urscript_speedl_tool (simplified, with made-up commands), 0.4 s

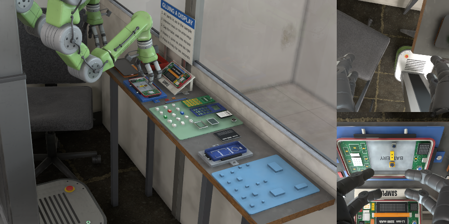R -33 916 1889, 15 99 8, -49 0 87, 49, tips 18 -38 140, 18 27 131, -18 27 131, -18 -26 131. L -297 883 2175, 0 100 0, 57 0 -82, 126, tips 18 74 147, 18 -74 147, -18 -74 147, -18 74 147. Base. Camera 961, 2 49 87, 100 -5 0

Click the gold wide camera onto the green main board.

right: speedl(in_tool([0.000, 0.000, 0.000, 0.00, 0.00, 0.00]), a=5)
right: rq_move(206)
right: set_thumb([0.000, 0.029, -0.012])
right: set_index([0.000, -0.018, 0.000])
right: set_middle([0.000, -0.018, 0.001])
right: set_ring([0.000, 0.020, 0.000])
left: speedl(in_tool([0.000, 0.000, 0.000, 0.00, 0.00, 0.00]), a=5)
left: rq_move(0)
left: set_thumb([0.000, 0.000, 0.000])
left: set_index([0.000, 0.000, 0.000])
left: set_middle([0.000, 0.000, 0.000])
left: set_ring([0.000, 0.000, 0.000])
set_base([0.000, 0.000, 0.000])
